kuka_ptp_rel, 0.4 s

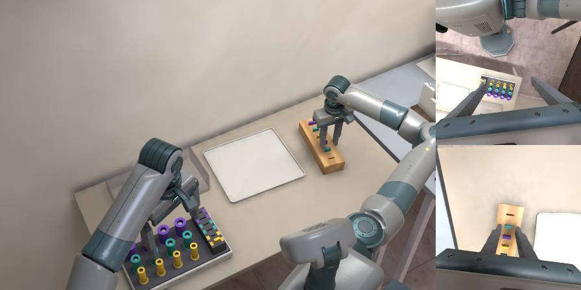R joints 95 94 -88 101 -89 97 -140, 414 -662 91, 0 0 -100, 54 84 0, 39. L joints 144 32 -88 102 144 -108 80, 369 132 488, 0 0 -100, 0 100 0, 128. Torso joints 614. Base. Camera -198 573 1550, 46 -49 -74, -76 -65 -4

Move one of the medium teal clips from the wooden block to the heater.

R: PTP_REL {A1 -2.01, A2 0.32, A3 -1.55, A4 0.35, A5 -0.47, A6 -3.50, A7 0.49}
